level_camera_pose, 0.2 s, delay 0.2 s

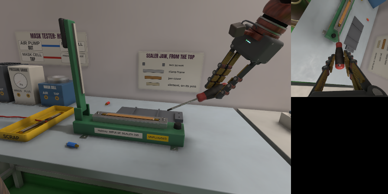R 225 106 471, -30 86 41, -25 -49 83, 32. Base. Camera 296, 1 29 96, 100 -3 0
R556527368470586541475451583032 B500500500

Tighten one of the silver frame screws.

R544517377452581533423443527000
